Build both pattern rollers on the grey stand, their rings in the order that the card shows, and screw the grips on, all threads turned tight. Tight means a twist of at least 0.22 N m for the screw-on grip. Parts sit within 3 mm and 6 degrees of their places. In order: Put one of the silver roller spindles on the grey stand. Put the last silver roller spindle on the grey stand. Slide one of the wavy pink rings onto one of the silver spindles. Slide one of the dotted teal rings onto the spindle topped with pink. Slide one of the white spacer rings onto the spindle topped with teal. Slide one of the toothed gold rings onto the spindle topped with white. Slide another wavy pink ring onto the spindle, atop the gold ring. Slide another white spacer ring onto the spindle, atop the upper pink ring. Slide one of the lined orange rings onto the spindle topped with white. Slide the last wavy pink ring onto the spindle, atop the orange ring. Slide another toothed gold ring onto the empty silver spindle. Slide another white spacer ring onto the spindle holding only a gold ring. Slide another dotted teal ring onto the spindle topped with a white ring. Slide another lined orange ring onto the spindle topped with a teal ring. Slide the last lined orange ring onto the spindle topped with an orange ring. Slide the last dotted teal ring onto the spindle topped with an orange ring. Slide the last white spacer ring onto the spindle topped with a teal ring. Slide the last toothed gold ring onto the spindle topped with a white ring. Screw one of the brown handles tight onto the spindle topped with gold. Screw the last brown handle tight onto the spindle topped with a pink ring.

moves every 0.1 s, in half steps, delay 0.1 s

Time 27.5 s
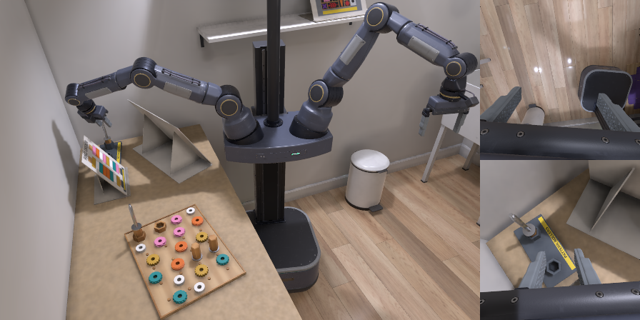C535 R335684589514586548596500472040e402613557 L659657500500600500400500491110e617576562

R538498441498540499500
R538498441498540499500
R537498440500540500500
R537498440500538500500
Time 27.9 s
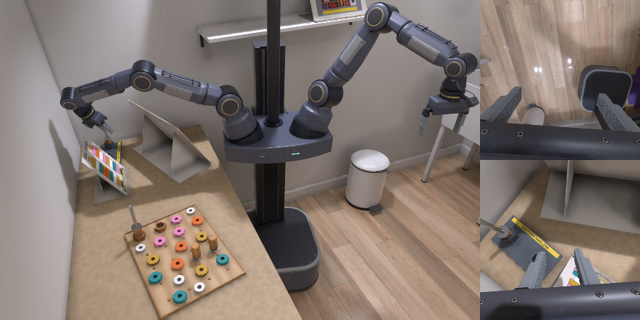C535 R342684576527587542584500446040e402614553 L659657500500600500400500491110e617576562

R536498437498538499500
R537498438498540499500
R536498437500542500500
R536496437500540500500
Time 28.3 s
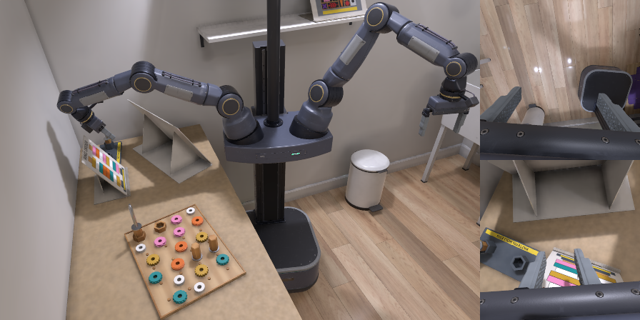C535 R350684562538587533565500424040e403614549 L659657500500600500400500491110e617576562

R536496437498540499500
R536498437498540499500
R535498439501540498500
R534498436500540500500
